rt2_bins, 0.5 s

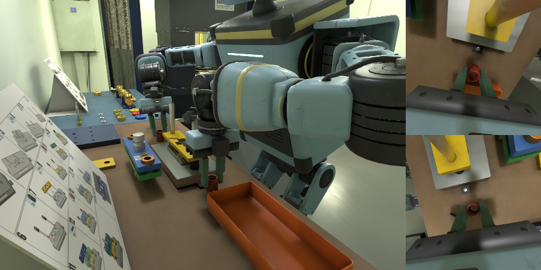R 360 -182 928, 0 35 -94, 100 -1 0, 28. L 349 179 928, 0 1 -100, -100 1 0, 28. Base. Camera 598 614 1226, -43 -83 -35, -89 45 1

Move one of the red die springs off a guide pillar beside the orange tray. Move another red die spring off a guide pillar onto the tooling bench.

0 127 129 120 126 128 128 255 128 127 120 130 128 128 255 128 128 128
